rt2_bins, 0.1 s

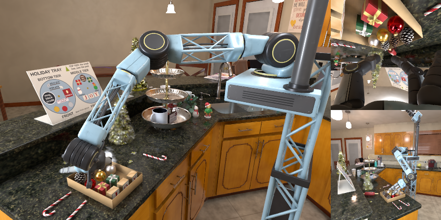R 604 530 130, 54 -56 -63, 74 67 5, 28, tips 0 -27 176, 30 125 157, 0 25 178, -30 122 160. Base. Camera -94 1044 681, 52 -78 -35, -83 -56 1

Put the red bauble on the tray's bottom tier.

0 129 135 118 129 128 131 207 128 128 128 128 128 128 128 128 128 128 128 128 128 128 128
